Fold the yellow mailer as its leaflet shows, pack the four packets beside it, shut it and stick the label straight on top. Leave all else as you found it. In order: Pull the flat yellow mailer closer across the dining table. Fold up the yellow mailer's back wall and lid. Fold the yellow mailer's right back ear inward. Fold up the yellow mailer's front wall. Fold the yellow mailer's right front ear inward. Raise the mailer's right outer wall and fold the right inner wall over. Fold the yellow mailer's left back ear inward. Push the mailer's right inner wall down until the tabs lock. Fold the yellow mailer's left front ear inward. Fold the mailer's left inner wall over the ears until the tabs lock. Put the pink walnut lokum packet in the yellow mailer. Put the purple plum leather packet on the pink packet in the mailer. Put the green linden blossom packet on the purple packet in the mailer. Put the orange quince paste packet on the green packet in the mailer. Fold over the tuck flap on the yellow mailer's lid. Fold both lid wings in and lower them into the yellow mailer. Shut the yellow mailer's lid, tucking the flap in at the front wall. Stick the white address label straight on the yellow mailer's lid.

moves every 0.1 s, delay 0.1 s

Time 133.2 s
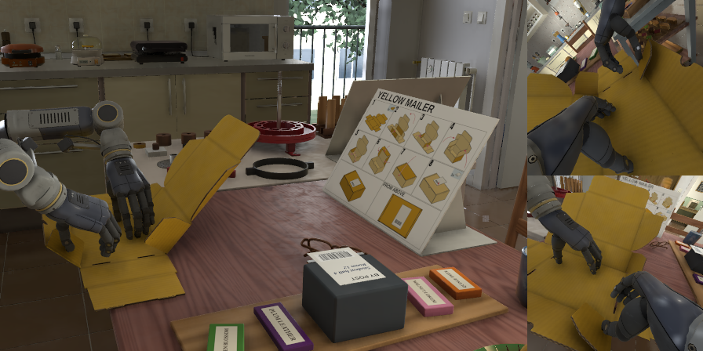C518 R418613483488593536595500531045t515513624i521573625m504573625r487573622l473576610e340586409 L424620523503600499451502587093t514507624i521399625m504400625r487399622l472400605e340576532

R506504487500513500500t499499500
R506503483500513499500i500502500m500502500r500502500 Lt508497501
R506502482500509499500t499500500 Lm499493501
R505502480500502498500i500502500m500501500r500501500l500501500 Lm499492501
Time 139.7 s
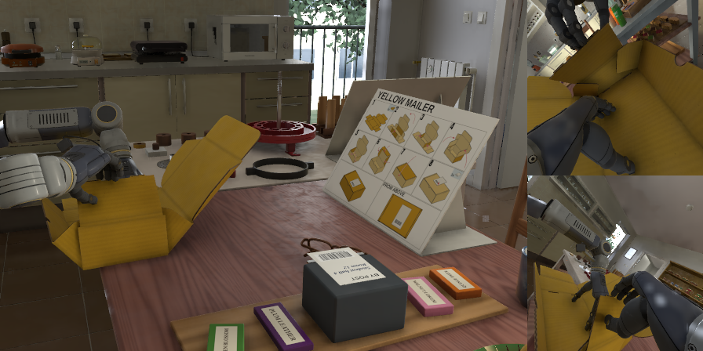C518 R420589491516580558521440577038t513524624i521575626m504578626r487573622l473576610e343586413 L424620522503600498449503586095t516509623i521399625m504399626r487399622l472400605e340576531

R501509496482503506500t504493501i500499500m500496499r500502500l499502500
R500508495482505506500t505493501
R498506495485507506500t505491501i499499500m500501500r500503500l500504500
R497505496490507504500t505492501i499498499
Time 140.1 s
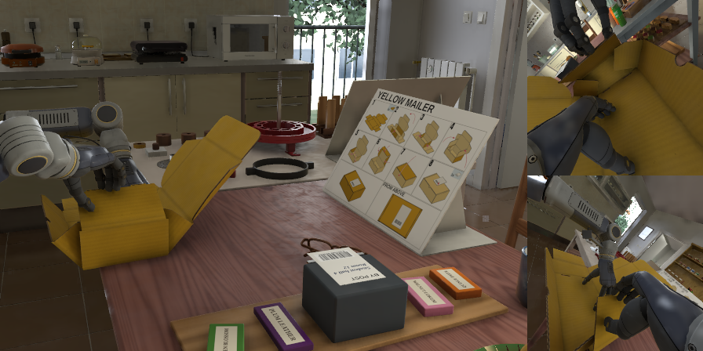C518 R421592489512593535530463588043t515518624i522578626m504574625r487575622l472577610e348586416 L425620522502600498449503586096t516510623i521399625m504399625r487399622l472400605e340576531

R495506497494507503500t503491500i499501499m500505500r500505500l500504500 Lt494493501
R494506496497507502500i499500499m500505500
R493507496500507501500t501493499i499502499m500507500r500505500l500505500
R492507496501507500500t497500500m501505500
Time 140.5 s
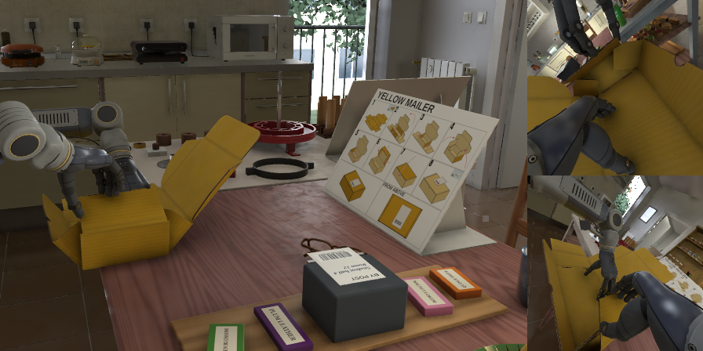C518 R419593487513595527540470586058t519509624i521584625m503580625r487580622l472582610e345586413 L425620522502600498449503586095t515509623i521399625m504399625r487399622l472400605e340576531

R491507496501506500500t497500500i499501500m501507500r500505500l500505500
R491506496501506500500t497501500i499498500
R490506496501506500500t499497500i499499501m501506501r500505500l500504499
R489506495501506499500i500496501l500503499 Lt494493501
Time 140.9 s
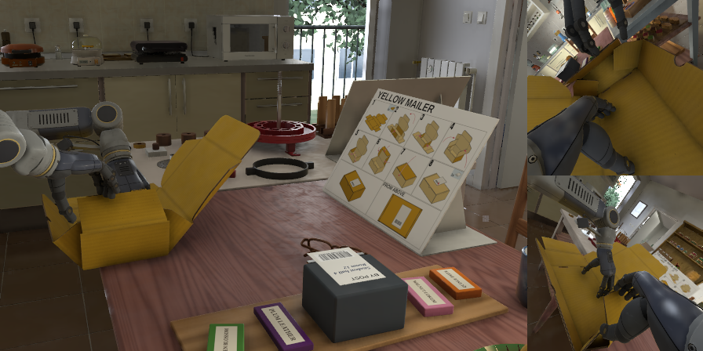C518 R416594486517594529548467581067t515509624i520592624m503589625r487585622l472587610e339586407 L425620522502600498449503586095t515509623i521399625m504399625r487399622l472400605e340576531

R489507495501507499500t500495500i500497501m501505500r500505500l500504499 Lm502511502
R489506495502507499500i501493501l500504499
R490507495502506499500t500495500i501494501m501504500r500506500l500504499
R490506495502506499500i501492502m501502500l500503499
